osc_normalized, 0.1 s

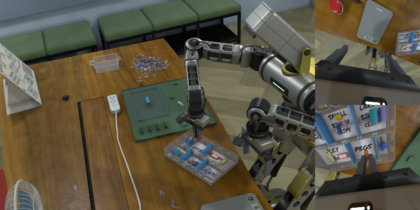R 402 -158 67, -1 0 -100, 36 -93 0, 10. L 397 282 281, 0 0 -100, 0 -100 0, 110. Base. Camera 979 1120 1238, -25 -78 -57, -92 37 -10

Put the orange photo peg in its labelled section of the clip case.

[0.006, 0.000, -0.064, 0.000, 0.000, 0.000, 1.00, 0.000, 0.000, 0.000, 0.000, 0.000, 0.000, -1.00, 0.000, 0.000, 0.000]
